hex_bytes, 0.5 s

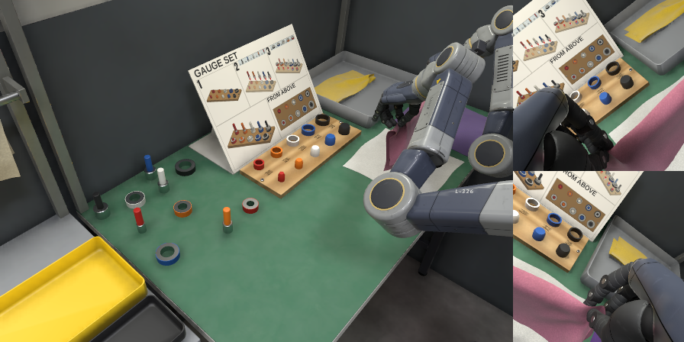R 473 566 984, -5 100 -5, -75 0 67, 0, tips 19 49 120, 27 58 126, 4 51 123, -12 55 119, -28 51 109. L 344 565 846, 11 99 9, 63 0 -78, 0, tips 13 -40 121, 21 -46 124, 4 -53 122, -12 -53 119, -27 -87 110. Base. Camera 1602, 0 65 76, 100 0 0

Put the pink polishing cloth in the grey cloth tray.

81A7FA7F97FE7F6800FFF8008008008008008008008008008008008008008008007E880A7F8804808801FFF8008008008008008008008008008008008008008008008F568B801
